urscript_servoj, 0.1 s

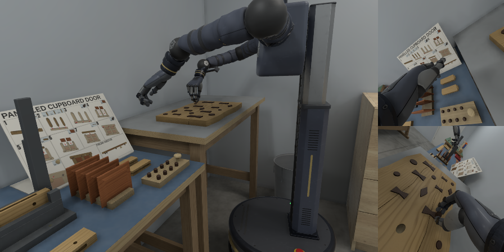R joints 68 56 -87 109 94 -43 -32, 470 -139 907, 2 6 -100, 26 96 7, 11, tips 15 34 124, 24 60 125, 7 60 125, -10 42 56, -22 42 51. L joints 52 88 -63 122 58 -52 44, 467 385 973, 0 0 -100, -100 0 0, 0, tips 64 -96 80, 23 -81 105, 5 -84 111, -13 -78 106, -32 -69 91. Torso joints 726. Base. Camera 92 1173 1133, 30 -91 -27, -95 -30 -5
servoj([1.1944, 0.9857, -1.5132, 1.8986, 1.6410, -0.7472, -0.5544]) # right
rq_move(227) # right
set_thumb([0.015, 0.034, 0.124]) # right
set_index([0.024, 0.060, 0.125]) # right
set_middle([0.007, 0.060, 0.125]) # right
set_ring([-0.010, 0.042, 0.056]) # right
set_little([-0.022, 0.042, 0.051]) # right
servoj([0.9152, 1.5423, -1.1050, 2.1315, 1.0122, -0.9103, 0.7742]) # left
rq_move(255) # left
set_thumb([0.064, -0.096, 0.080]) # left
set_index([0.023, -0.081, 0.105]) # left
set_middle([0.005, -0.084, 0.111]) # left
set_ring([-0.013, -0.078, 0.106]) # left
set_little([-0.032, -0.069, 0.091]) # left
set_torso([0.726])
set_base([0.000, 0.000, 0.0000])

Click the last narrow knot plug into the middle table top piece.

servoj([1.1503, 1.1284, -1.5147, 2.0489, 1.6141, -0.7209, -0.5502]) # right
rq_move(255) # right
set_thumb([0.017, 0.046, 0.121]) # right
set_index([0.023, 0.054, 0.123]) # right
set_middle([0.006, 0.055, 0.123]) # right
servoj([0.9150, 1.5430, -1.1053, 2.1319, 1.0110, -0.9098, 0.7749]) # left
set_thumb([0.064, -0.097, 0.079]) # left
set_middle([0.004, -0.084, 0.111]) # left
set_little([-0.032, -0.069, 0.092]) # left
set_base([0.000, 0.000, 0.0001])
